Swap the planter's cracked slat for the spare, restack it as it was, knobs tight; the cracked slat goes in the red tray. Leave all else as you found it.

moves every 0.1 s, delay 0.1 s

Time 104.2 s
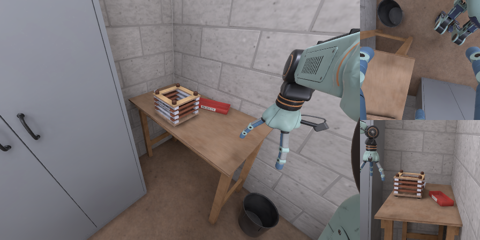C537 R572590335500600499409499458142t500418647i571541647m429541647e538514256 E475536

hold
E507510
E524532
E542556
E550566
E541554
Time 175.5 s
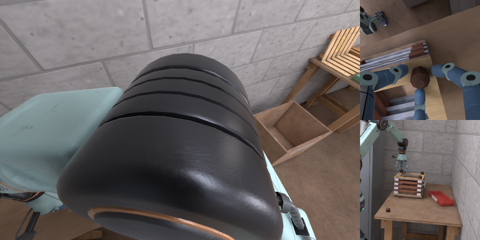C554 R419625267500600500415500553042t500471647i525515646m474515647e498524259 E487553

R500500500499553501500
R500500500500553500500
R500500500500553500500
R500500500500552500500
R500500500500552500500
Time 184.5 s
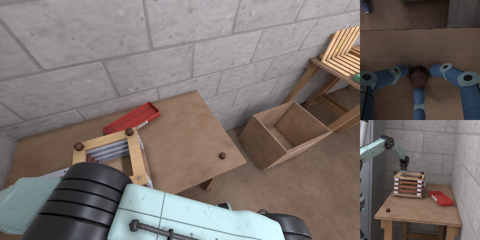C554 R390665256500600500401500517043t500470646i525514647m475513646e467559254 E487553

R500459500500516500500
R500456500500526500500
R500456500499534500500
R500455500499538500500
R501456500500538500500
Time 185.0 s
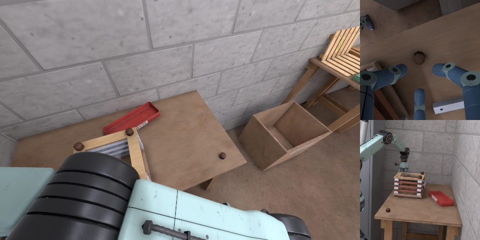C554 R390642256500600500418500558044t500470646i526515647m474514646e473549253 E487553

R501454500500539500500
R501456501499538500500
R501459504499538500500
R502465508500538499500
R504472515500538499500
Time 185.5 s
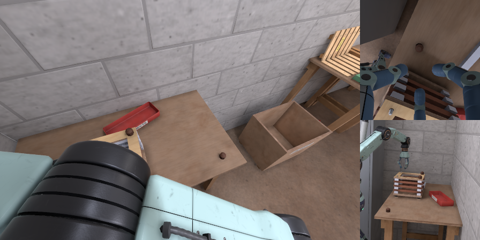C554 R390619257500600500478500598044t500470646i526515647m474514646e477543253 E487553

R505479522500537500500
R507486530500538500500
R509493536499538500500
R510498541499538500500
R511500543500538500500
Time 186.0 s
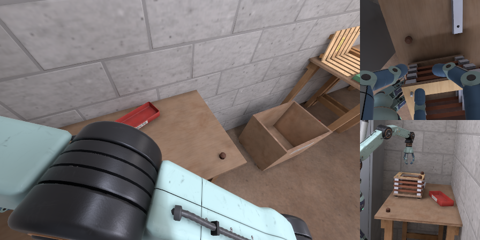C554 R394610273500600499548500588044t500470646i526515647m474514646e480541261 E487553

R511501543501538500500
R510502543500538500500
R510505542500538500500
R510509541500538500500
R509510538500535500500
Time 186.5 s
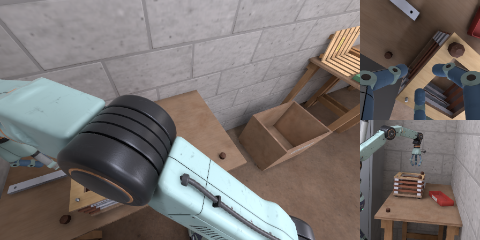C554 R399611294500600499592500540044t500470646i526515647m474514646e482542269 E487553

R508511534500531500500
R506510525501524500500
R504508516501516500500
R502505509500509500500
R501502504500505500500
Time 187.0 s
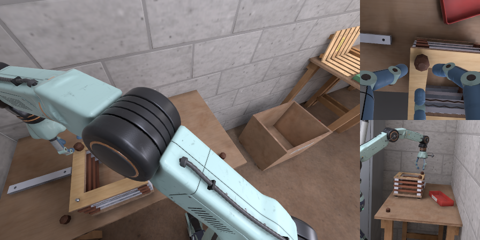C554 R403616310500600500599500490044t500470646i526515647m474514646e483545276 E487553

hold
R500500500
hold
hold
R499509501
R499517501
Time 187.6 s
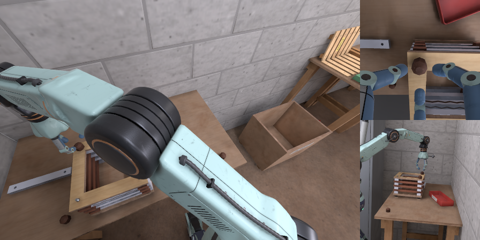C554 R403617311500600500599500485044t500470646i526515647m474514646e483546277 E487553

R499519501
R499516500
R500512500
R500507500
hold
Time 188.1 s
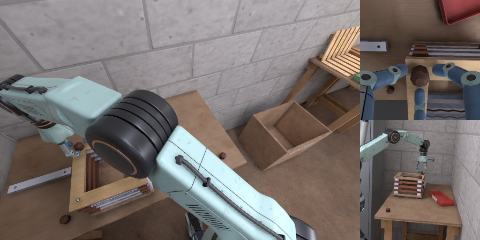C554 R403625311500600500599500485044t500470646i526515647m474514646e482548277 E487553

hold
hold
R500500500t500510500i491495500m509495500
R500501500500499500500t500504499i495497498m505498499
Rt500503500i497498500m503499500
R500500500500498500500t500504500i496497500m504498500
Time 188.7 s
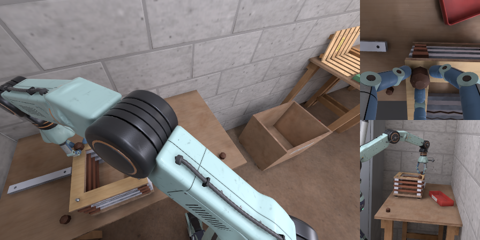C554 R403626311500600500599500486032t500476646i520512646m480512646e482548277 E487553

R500500500t500507499i493496498m507496498
R500501500500499500500t500503500i497498500m503498500
R500501500500498500500t500502499i496498498m504497498
R500501500500496500500t500508496i488493494m512493494
R500501500500485500500t500515493i480489489m520489489
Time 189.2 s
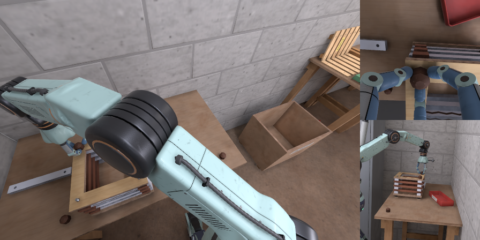C554 R403626311500600500599500490027t500479646i518510646m481510646e482548277 E487553

R500500500500472500500t500515493i481489489m520489489
R500500500500460500500
R500499500501452500500i484488490m520491489
R500499500501448500500
R500499499501449500500i484487490m520492489
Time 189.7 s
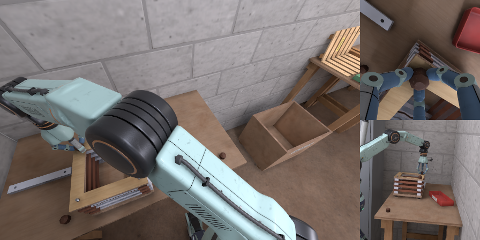C554 R403627312500600500584500554024t500480645i516510645m482509645e482548278 E487553

R500499500500449500500
R500499500500449499500
R500499500501448500500
R500499500501448500500
R500499500500448500500
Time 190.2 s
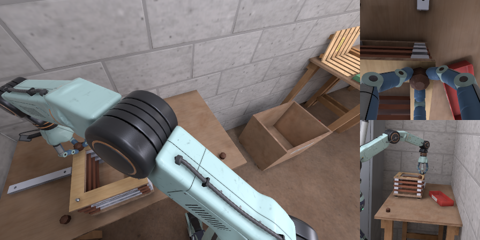C554 R403627312500600500494500600023t500480645i517509645m483510645e482548277 E487553

R500499500500448500500
R501499500500449500500
R501499500501448500500
R500499500501448500500
R501499500501448499500
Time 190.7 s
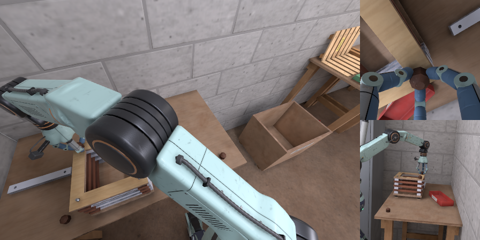C554 R403627311500600500419499558023t500480645i517509645m483510645e482548277 E487553

R501499500500449499500
R501499500500448500500
R501499500500448500500
R501499500501448500500m518490490
R500499500501448500500
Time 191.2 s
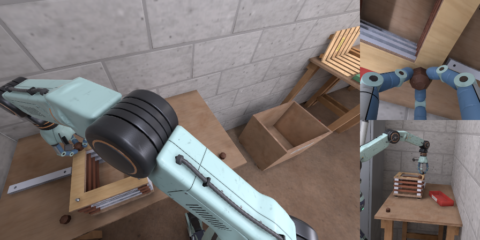C554 R403627311500600500406500465023t500480645i517510645m483510645e482548277 E487553

R500499500501449500500
R501499501501449499500
R501499501501449499500
R500499501500448500500
R500499501500449500500
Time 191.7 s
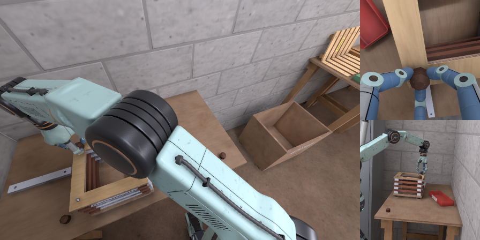C554 R403627311500600500485500401023t500480645i517510645m483510645e482548278 E487553

R500499500501455500500
R500499500501465500500
R500499501500480500500
hold
hold
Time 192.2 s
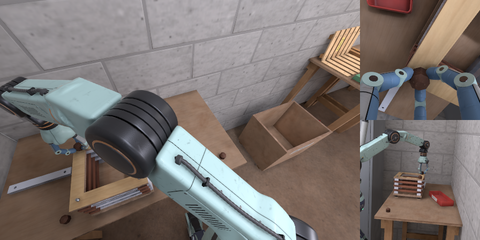C554 R403627311500600500537500407023t500480645i517510645m483510645e482548278 E487553

hold
Rt500507497i491493496m509494496
R500498500500501500500t500499500i499500500m501500500
R500498500500502500500t500498500i502501500m498501500
R500499501500502500500t500496500i503502500m497502500
R500499501500502500500t500494500i506503500m495503500
R500499500500504500500t500494500i507504500m494503500
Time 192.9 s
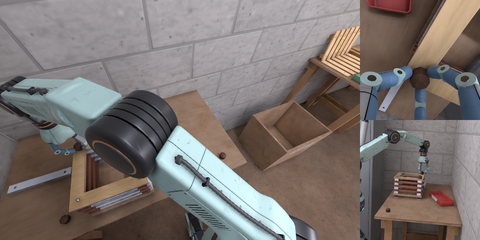C554 R403626311500600500535500406029t500478646i519511646m481512646e482548278 E487553

R500500499500516500500t500496501i505503501
R500500499500529501500m497501501
R500500500500540501500
R500500500500549500500t500499500
R500501500499552500500
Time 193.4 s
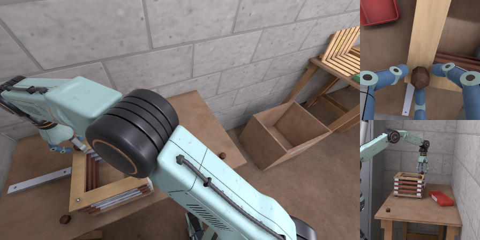C554 R403626311499600500495500400042t500472647i525515647m475515647e482547277 E487553

R500500500499552500500
R500500500499552500500
R500500500500553500500
R500500500500553500500
R500500500499553500500
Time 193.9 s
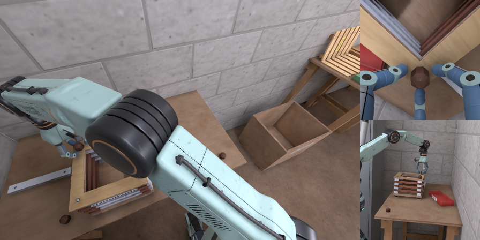C554 R403626311500600500414500450043t500471646i525515647m475515647e482548277 E487553

R500500500499553500500
R500500500500553500500
R500500500500552501500
R500500500500553501500
R500500500499553500500
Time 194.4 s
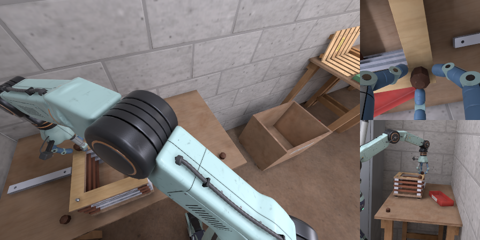C554 R403626311500600500411500545043t500471646i525515647m475515647e482548277 E487553

R500500500499552500500
R500500501500552500500
R500499500500553500500
R500500500500553501500
R500500500500553501500
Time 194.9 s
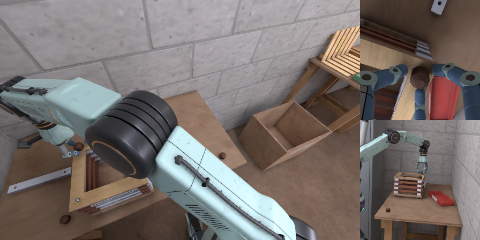C554 R403626311501600500490500600043t500471646i525515647m475515647e482548277 E487553

R500500500499553500500
R500500500499553500500
R500500500500554500500
R500500500500551500500
R500500500500545500500
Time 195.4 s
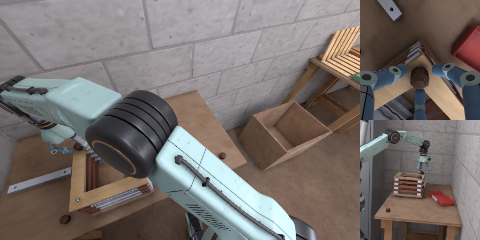C554 R403626311500600500578500562043t500471646i525515647m475515647e482548277 E487553

R500500500500535500500
R500500500500522500500
R500500500500509500500
hold
hold
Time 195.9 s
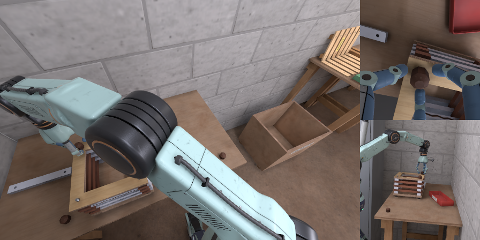C554 R403626312500600500599500511043t500471646i525515647m475515647e482548277 E487553

R500500500500499500500t500506500i495497500m505497500
R500500500500498500500t500510500
Rt500505500i495497500m505497500
R500501500500498500500t500505500i495497500m505497500
Rt500501499i497498499m503499499
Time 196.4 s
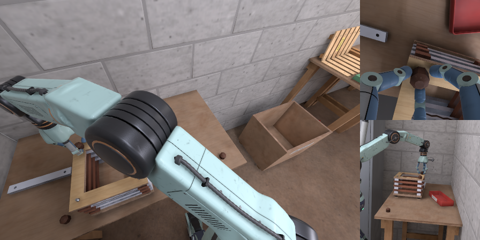C554 R403626312500600500599500513032t500478647i521512647m479512647e482548277 E487553

R500501500500496500500t500506498i493496497m507496497
R500501500500485500500t500508497i491495495m509495495
R500500500500471500500
R500500500500459500500i492495496m509496496
R500499500500451500500
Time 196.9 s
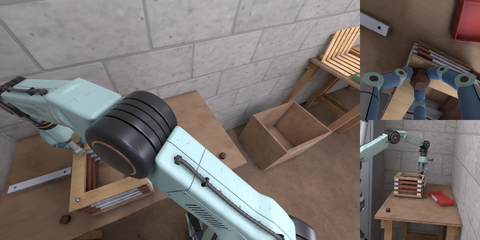C554 R403626311501600500590500544025t500480646i517511646m482510646e482548277 E487553

R500499500501447500500t500507497i492494496m509496496
R500499500501446500500t500509497i491493496m511495496
R500499500500446500500t500510496i490493495m512494495
R500499500500446500500i489492494m513494494
R500500501500447500500
